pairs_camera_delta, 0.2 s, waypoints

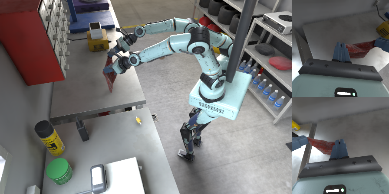R -216 -260 1172, -81 56 20, -30 -68 67, 3. L -219 -151 1073, -79 17 58, 33 -68 65, 3. Camera 844, 0 -70 -72

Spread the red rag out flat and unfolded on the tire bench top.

R: position x=-31 y=-12 z=-3 rotation rx=-2.5 ry=-3.7 rz=+10.6 grip=+1 | L: position x=-45 y=-12 z=-6 rotation rx=+3.8 ry=-2.3 rz=+12.0 grip=-3
